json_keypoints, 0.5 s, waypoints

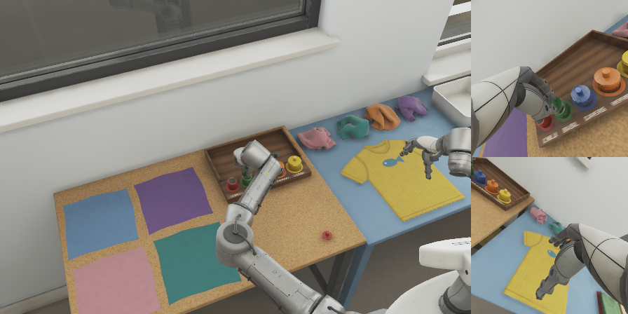R 549 -330 207, 0 0 -100, 100 0 0, 104, tips 9 -10 133, 25 112 135, 7 113 135, -11 113 131. L 840 185 97, 0 -1 -100, -100 0 0, 4, tips 17 -40 134, 25 -63 135, 6 -57 135, -11 -47 60. Base. Camera -161 619 1338, 64 -25 -73, -38 -93 -2
{"right": {"points": [548.9, -330.7, 326.8, 486.8, -330.5, 207.0, 610.5, -330.5, 206.7], "thumb": [8.8, -10.0, 133.1], "index": [24.9, 112.2, 134.9], "middle": [6.5, 112.7, 135.3], "ring": [-11.4, 113.1, 131.3]}, "left": {"points": [839.9, 185.8, 216.9, 827.8, 185.0, 96.9, 852.2, 184.9, 96.9], "thumb": [16.7, -39.5, 134.5], "index": [25.1, -62.8, 134.7], "middle": [6.2, -57.4, 135.3], "ring": [-10.6, -46.6, 60.5]}, "base": [0.0, 0.0, 0.000]}

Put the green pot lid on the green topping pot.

{"right": {"points": [548.6, -330.5, 327.0, 486.6, -330.3, 207.1, 610.3, -330.4, 206.9]}, "left": {"points": [840.1, 186.7, 206.0, 830.4, 185.8, 85.9, 850.4, 185.8, 86.0], "thumb": [13.7, -48.1, 132.1], "index": [24.1, -56.8, 132.7], "middle": [6.2, -53.8, 133.5], "ring": [-10.6, -46.0, 60.5]}, "base": [0.0, -0.1, 0.000]}
